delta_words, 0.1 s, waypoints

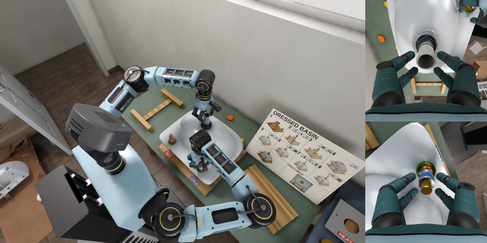R 24 857 364, 0 100 0, -98 0 -22, 38, tips 19 -27 131, 19 27 131, -19 27 131, -19 -27 131. L 53 712 545, 0 100 0, -73 0 -68, 41, tips 19 29 131, 19 -29 131, -19 -25 130, -19 24 130. Base. Camera 1013, -6 81 58, 100 7 0

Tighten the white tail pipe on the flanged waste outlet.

R left 1 ccw 1 close 1t500500500i500500500m500500500r500500500 L left 6 near 17 ccw 58 close 1t500500500i500500500m500497500r500504501 B500500500
